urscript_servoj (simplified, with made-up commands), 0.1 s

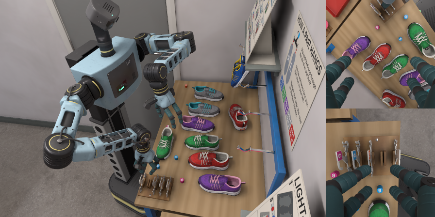R joints 98 64 -123 130 72 -72 -126, 350 -240 921, 2 -8 -100, -96 -27 0, 26, tips 19 -21 131, 19 21 131, -19 21 131, -19 -21 131. L joints 103 0 -84 88 -88 95 -118, 415 -98 1146, 19 -2 -98, -89 43 -18, 85, tips 18 51 131, 19 -50 131, -19 -50 131, -19 50 131. Torso joints 767. Base. Camera 806 -667 1835, -44 59 -67, 86 50 -12
right: servoj([1.7124, 1.1091, -2.1431, 2.2763, 1.2642, -1.2648, -2.1968])
right: rq_move(195)
right: set_thumb([0.019, -0.021, 0.131])
right: set_index([0.019, 0.021, 0.131])
right: set_middle([-0.019, 0.021, 0.131])
right: set_ring([-0.019, -0.021, 0.131])
left: servoj([1.8012, 0.0033, -1.4597, 1.5298, -1.5386, 1.6612, -2.0532])
left: rq_move(62)
left: set_thumb([0.018, 0.051, 0.131])
left: set_index([0.019, -0.050, 0.131])
left: set_middle([-0.019, -0.050, 0.131])
left: set_ring([-0.019, 0.050, 0.131])
set_torso([0.767])
set_base([0.000, 0.000, 0.0000])

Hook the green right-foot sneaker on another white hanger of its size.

right: servoj([1.7103, 1.0938, -2.1355, 2.2575, 1.2750, -1.2623, -2.2015])
right: rq_move(196)
right: set_ring([-0.019, -0.022, 0.131])
left: servoj([1.7666, 0.0999, -1.4999, 1.6494, -1.5994, 1.6045, -1.7118])
left: rq_move(61)
set_base([0.000, 0.000, -0.0004])
